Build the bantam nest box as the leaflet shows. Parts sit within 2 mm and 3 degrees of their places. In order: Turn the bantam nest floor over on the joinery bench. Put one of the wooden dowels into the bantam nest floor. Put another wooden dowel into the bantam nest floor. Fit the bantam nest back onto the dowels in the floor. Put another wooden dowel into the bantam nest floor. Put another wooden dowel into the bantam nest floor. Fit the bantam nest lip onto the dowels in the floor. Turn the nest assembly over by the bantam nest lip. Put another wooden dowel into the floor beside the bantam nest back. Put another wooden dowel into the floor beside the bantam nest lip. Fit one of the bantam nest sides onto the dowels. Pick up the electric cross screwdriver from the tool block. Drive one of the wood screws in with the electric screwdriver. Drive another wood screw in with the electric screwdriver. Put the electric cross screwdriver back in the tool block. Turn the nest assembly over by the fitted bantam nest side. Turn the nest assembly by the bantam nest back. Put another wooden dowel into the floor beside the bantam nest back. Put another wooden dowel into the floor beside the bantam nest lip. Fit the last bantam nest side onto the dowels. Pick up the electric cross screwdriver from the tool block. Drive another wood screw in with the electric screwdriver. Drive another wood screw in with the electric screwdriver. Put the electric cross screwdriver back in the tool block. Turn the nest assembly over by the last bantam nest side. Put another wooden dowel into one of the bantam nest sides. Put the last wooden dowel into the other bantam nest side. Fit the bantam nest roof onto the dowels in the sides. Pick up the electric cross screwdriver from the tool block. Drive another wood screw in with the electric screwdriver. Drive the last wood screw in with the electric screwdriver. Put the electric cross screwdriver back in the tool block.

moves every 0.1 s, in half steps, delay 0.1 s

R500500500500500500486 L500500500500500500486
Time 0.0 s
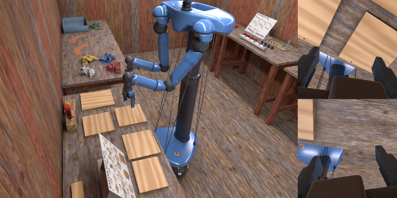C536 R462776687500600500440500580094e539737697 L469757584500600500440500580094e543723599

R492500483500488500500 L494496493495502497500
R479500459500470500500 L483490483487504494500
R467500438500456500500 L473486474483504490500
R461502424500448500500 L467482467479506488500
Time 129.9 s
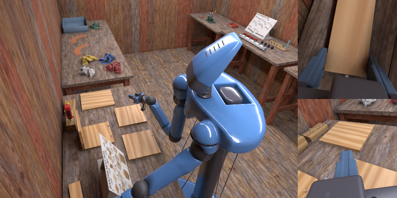C536 R466763618425527561563500578000e556799543 L410820406474582551591503542070e498753404

hold
L500498500500500500500
hold
hold
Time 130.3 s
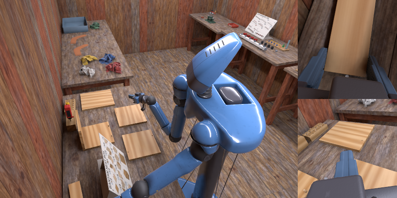C536 R466763618425527561563500578000e556799543 L410820406474582551591503542070e498753404

L500476500
L502454500
L502448500
L502450500
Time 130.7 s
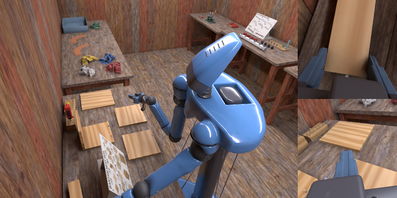C536 R466763618425527561563500578000e556799543 L410813406474582551591503542070e500756405

L502470502
L500490502
hold
hold
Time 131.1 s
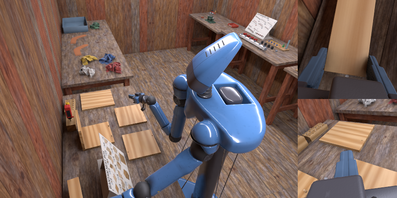C536 R466763618425527561563500578000e556799543 L410809406474582551591502542070e500757405

hold
R500494500 L502494500
R500486500e498488500 L500486500e502490500
R502478500e502476500 L500478500e500476498
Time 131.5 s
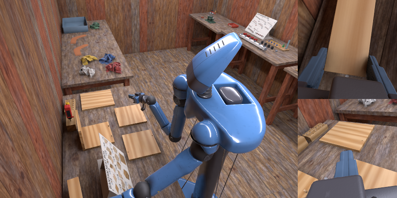C536 R466761617425527561563500578000e556798543 L410808406474582551591503542070e500756405

R502470502e502468498 L500468500502500502500e500468498
R502464502e500462500 L502462500e502464500
R500456500e498458502 L502454500e500460500
R500450500e494458505 L502448500e500458500
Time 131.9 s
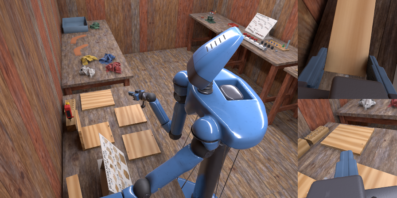C536 R466754618425527561563500578000e556793543 L410801406474582552591503542070e500750405

R500448500e494458505 L500448500e500458500
R502452500e496458502 L500452500e500458500
R502458500e500460500 L500456500e500458500
R500460500e500460500 L502456500e500460500
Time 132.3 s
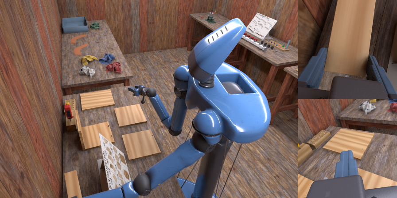C536 R466742618425527561563500578000e555781544 L410789406474582551591503542070e500739405

R500462500e502460498 L502460500e500460500
R502460500e502460500 L500460500e500458500
R502460500e502460500 L500460500e500458500
R500458500e500460500 L500456502e500460500
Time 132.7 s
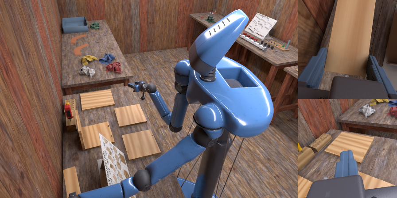C536 R466733617425527561563500578000e555772544 L410780406474582551591503542070e500730405

R500460500e500460500 L502458502e500460500
R500458502e500460500 L502458500e500458500
R502458502e500458500 L502456500e500458500
R502458500e502458500 L500456500e500458500
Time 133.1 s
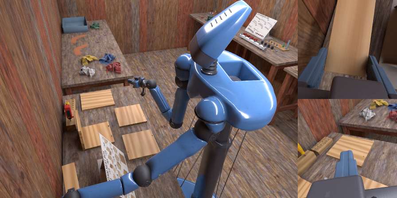C536 R466724618425527561563500578000e555762544 L411770406474582551591503542070e500721405

R502458500e500460500 L500458500e498458500
R500460500e500460500 L500458500e500458500
R500460500e502460500 L500458500e500458500
R500460500e502460500 L502458500e500460500
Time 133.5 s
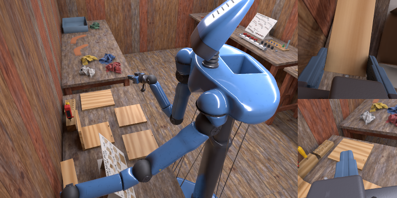C536 R466715618425527561563500578000e555753544 L410761406474582551591503542070e500711405

R502456500e498460500 L502454500e500460500
R502458500e500460500 L502456500e500460500
R502460500e500460500 L500458500e500458500
R500460500e500460500 L500460502e500458500
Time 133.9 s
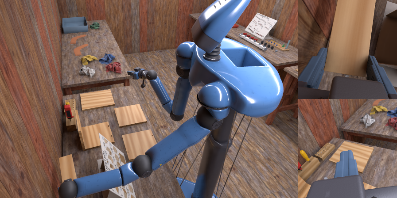C536 R466706618425527561563500578000e555744544 L410752406474582551591503542070e500702405

R500460500e500460500 L500458502e500458500
R500460500e500460500 L502458500e500458500
R502460500e502460498 L502460500e500458500
R502464500e506460495 L502464500e500458500
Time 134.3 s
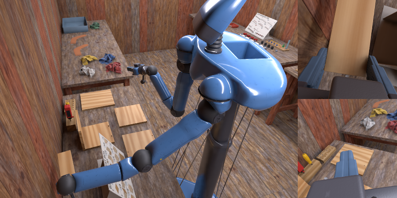C536 R466697617425527561563500578000e555735544 L410743406474582551591503542070e500693405

R502472502e507462493 L500472500e498460500
R500482502e504476496 L500480500e498474500
R500492500e500490500 Le500490500
hold
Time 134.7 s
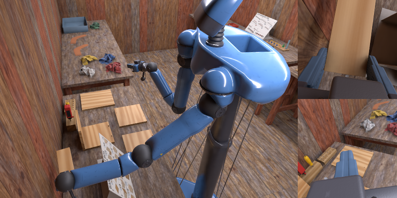C536 R466693618425527561563500578000e556729543 L411739406474582551591503542070e500687405

L500496500
hold
hold
hold
B499498500
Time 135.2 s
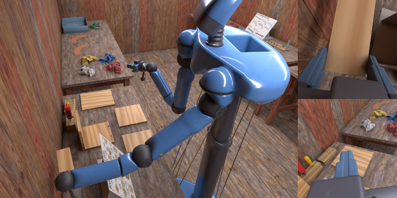C536 R466693618425527561563500578000e556729543 L410739406474582551591503542070e500687405

B498493500
B496487500
B493481500
B491475500
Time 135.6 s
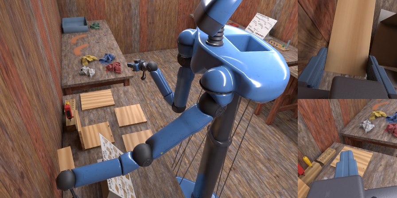C536 R467693622425527561563500578000e557729548 L411740410474581552591503542070e501687410

B489470500
B488465500
B486461500
B485458500
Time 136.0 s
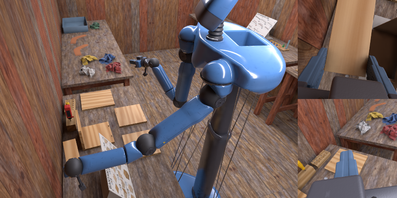C536 R470693636425527561563500578000e560729559 L415739424474582552591503542070e504687421

B484455500
B484453499
B483451499
B482451500
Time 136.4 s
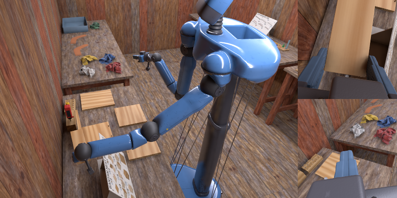C536 R476693660425527561563500577000e566729586 L420739449474582552591503541070e510687448

B482451500
B483452500
B484453500
B485456500
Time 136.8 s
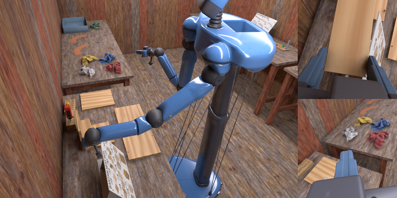C536 R481693683425527561563500578000e571729608 L425739471474582551591503542070e515687470

B486460500
R500498498 B487464500
B488468500
B490473500
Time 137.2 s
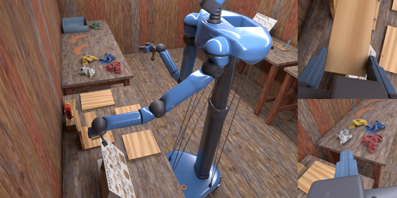C536 R485693701425527561563500578000e575729625 L429739489474582551591503542070e519687487

B492478500
B495484500
B497490500
hold
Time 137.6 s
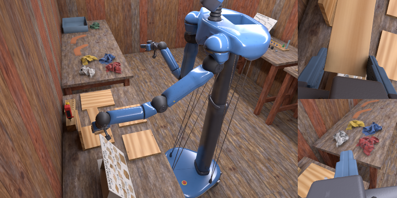C536 R487693709425527561563500578000e577729633 L431739497474582551591503542070e521687495

hold
hold
hold
hold
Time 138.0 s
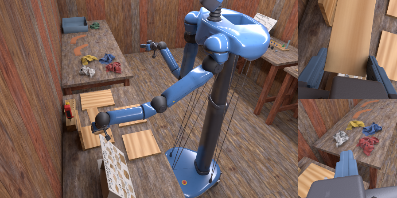C536 R486693707425527561563500578000e577729633 L431739495474582552591503542070e521687495

hold
hold
hold
hold
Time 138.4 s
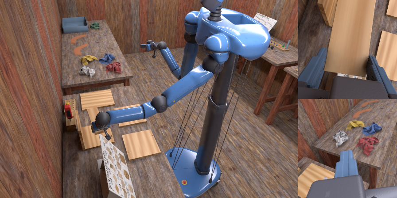C536 R487693708425527561563500578000e577729633 L431739497474582551591503541070e521687495

hold
R501520472493490493540 L513508511502508504500
R503544444484478483540 L526518526503518506500
R507562423478470478540 L536526537503522508500
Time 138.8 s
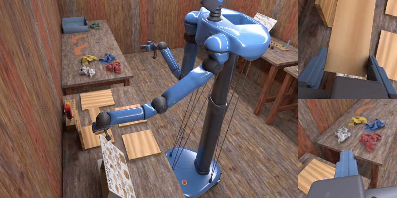C536 R487696704423532556559501581000e577729633 L433741498475581553593504537070e521689496

R508570411476464474540 L540530542503526508500
R509578399473460472540 L547536548503530510500
R508584393469458471531 L549538550505532510500
R510586389469458469500 L551542552505536510500
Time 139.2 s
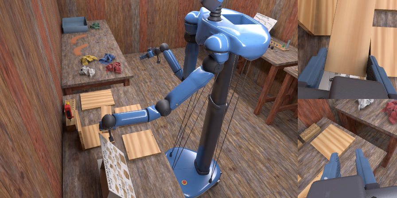C536 R488715680422559521532510594044e583729628 L443749509483578560598511514070e529700501

R512582388469456469500 L551544554505536512500
R514582388469456467500 L555544555505536512500
R516582390469456467500 L555544555505536512500
R518580390469456469500 L555544555503536512500
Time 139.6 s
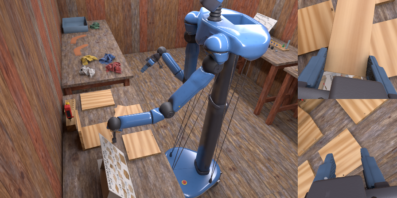C536 R491733656438576482505527596046e584729627 L455759521494576565597520486070e535707506

R520578392469458469500 L555544553503536510500
R520576392469458469500 L555544553505536510500
R520574392469456469500 L555544553505536510500
R520574392469456469500 L555544553505538510500
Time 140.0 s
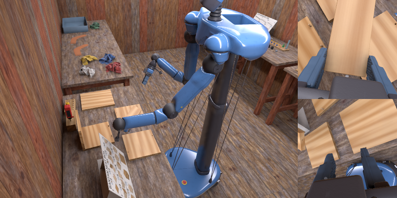C536 R495748635463580452487547587046e584729629 L466769532505575566589527463070e539711510

R520574396469458469500 L553544551505538512500
R521572398471458469500 L553544551505536512500
R521568400471458471500 L553542551503534510500
R521562406471460471500 L550538546503532508500
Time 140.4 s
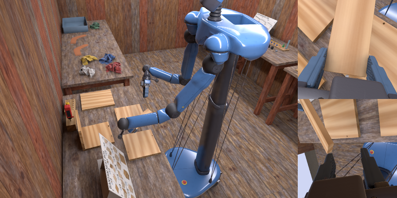C536 R500766609506568427474572565046e574729632 L479780545519574564570536438070e545716517

R518558414473464472500 L544534540505530508500
R515552424478468476500 L540532537505526508500
R514546432480472480500 L533528531503522506500
R513540441482476484500 L528522525502518504500
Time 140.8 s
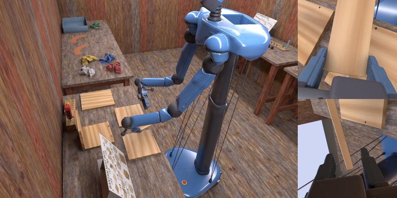C536 R504778591537550422476587544046e559727632 L488787553528574561553541426070e547718521

R515534448487480487500 L522516520502514504500
R522528452493490493500 L513508511
R528526451
R530526455
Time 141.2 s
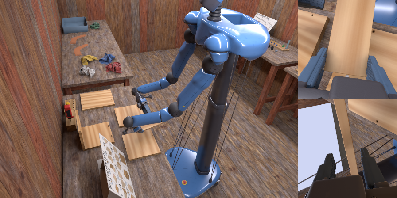C536 R508785580548542423478591536046e553725629 L491790556530575559547543423070e549719522

R526522459 L500496500500500498500
R523520464 L500498500
R519518468500500500460
R510510481500500500460
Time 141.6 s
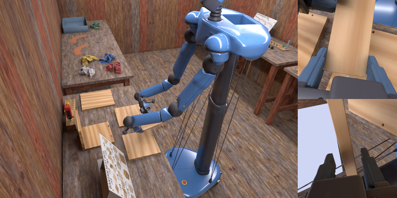C536 R514790572547542423478591536046e555726627 L491790556530575559547542423070e548718523

R504502496500500500460
hold
hold
R500498500500500500467
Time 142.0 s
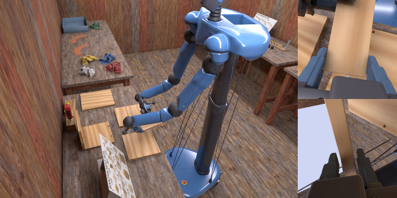C536 R514790571547542423478591536026e555726627 L491790556530575559548542423070e548718523

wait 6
L502500500500500500524
hold
hold
hold
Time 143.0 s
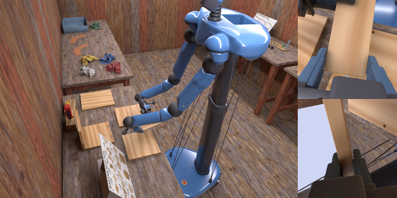C536 R514790571548542423478591536022e555726627 L491790556531574559548542423070e548718522

hold
hold
hold
hold
